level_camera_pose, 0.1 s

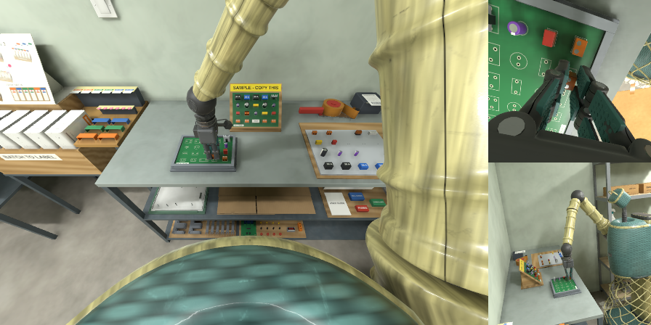R -123 492 469, 1 100 0, -1 0 -100, 13. Base. Camera 554, 0 76 65, 100 0 0
R469623367501600500499500400013 B500500500

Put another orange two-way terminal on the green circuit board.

R469625367501600500499500400000
